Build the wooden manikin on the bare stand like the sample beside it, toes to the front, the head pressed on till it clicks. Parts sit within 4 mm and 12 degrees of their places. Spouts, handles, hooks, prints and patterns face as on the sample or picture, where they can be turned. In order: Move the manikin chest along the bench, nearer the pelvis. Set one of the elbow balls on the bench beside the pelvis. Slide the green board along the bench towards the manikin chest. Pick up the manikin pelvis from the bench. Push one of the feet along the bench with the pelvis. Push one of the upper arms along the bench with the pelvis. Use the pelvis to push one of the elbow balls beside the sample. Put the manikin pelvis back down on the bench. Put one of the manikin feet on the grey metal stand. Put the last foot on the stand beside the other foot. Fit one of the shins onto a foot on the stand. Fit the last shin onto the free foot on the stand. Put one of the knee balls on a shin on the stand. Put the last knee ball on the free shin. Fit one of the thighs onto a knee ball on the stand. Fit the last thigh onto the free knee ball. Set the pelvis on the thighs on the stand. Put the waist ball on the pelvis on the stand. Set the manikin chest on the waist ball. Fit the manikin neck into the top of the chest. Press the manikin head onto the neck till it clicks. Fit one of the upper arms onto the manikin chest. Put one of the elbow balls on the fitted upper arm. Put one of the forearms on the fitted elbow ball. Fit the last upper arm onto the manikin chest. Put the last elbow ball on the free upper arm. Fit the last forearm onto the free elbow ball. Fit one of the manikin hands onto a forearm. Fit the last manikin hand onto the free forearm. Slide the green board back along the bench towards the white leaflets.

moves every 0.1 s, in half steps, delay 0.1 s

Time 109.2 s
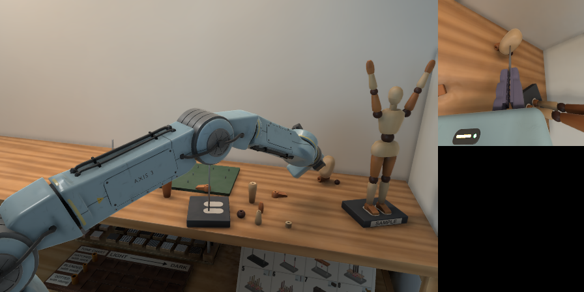C520 R578605509549546574571429497003e492559422

R502494499
hold
hold
R500498500
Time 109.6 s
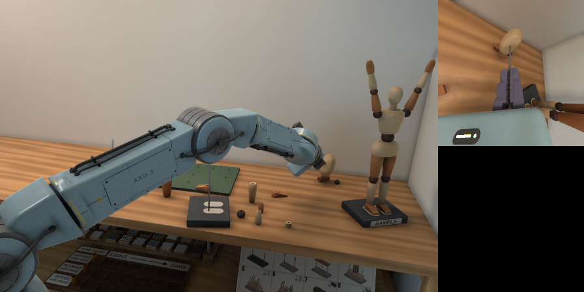C520 R578604509549546574571429497003e492559422

hold
hold
R504500498507502506500
R506502498513504512500
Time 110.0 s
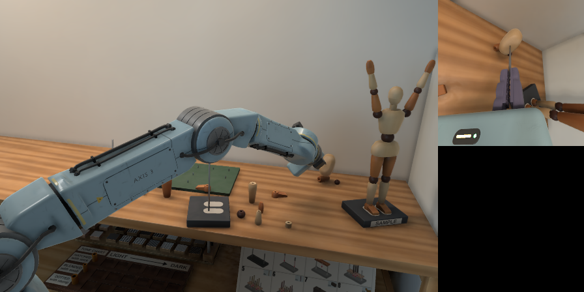C520 R578604509549546574571430497003e492558422

R507506497520508518500
R510506498524510522500
R510508498527510523500
R509508501528510525500
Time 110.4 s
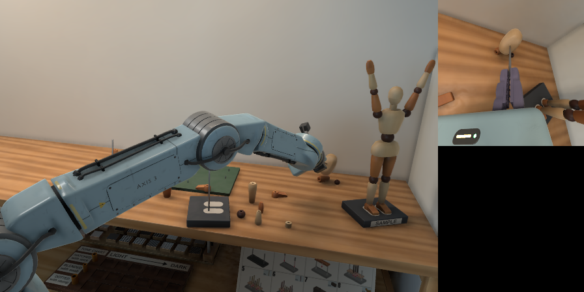C520 R579605509547541578580443482003e495561419

R509510501526512526500
R508512503526512526500
R508510503525512524500
R506510504523512525500
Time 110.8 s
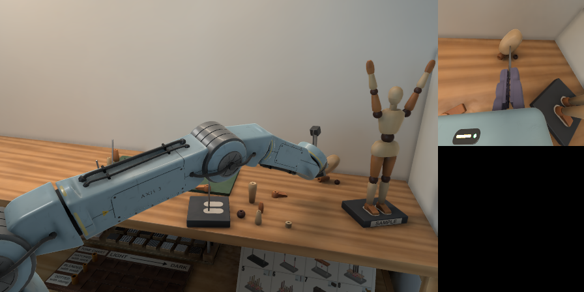C520 R581607509547535581587464465003e498566417

R506512504523512525500
R507514506525512524500
R507514506525512524500
R504512509523514525500
